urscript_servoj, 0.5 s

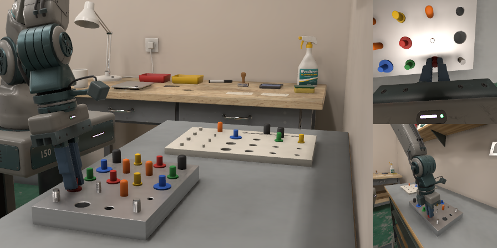R joints 21 28 -24 120 38 32 -82, 425 -274 47, 18 2 -98, 15 -99 1, 10. Torso joints 514. Camera 941 -878 315, -44 87 -22, 89 45 0
servoj([0.3643, 0.4953, -0.4135, 2.0948, 0.6550, 0.5577, -1.4280])
rq_move(231)
set_torso([0.514])

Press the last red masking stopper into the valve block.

servoj([0.3561, 0.4973, -0.4225, 2.0869, 0.6412, 0.5708, -1.4115])
rq_move(189)
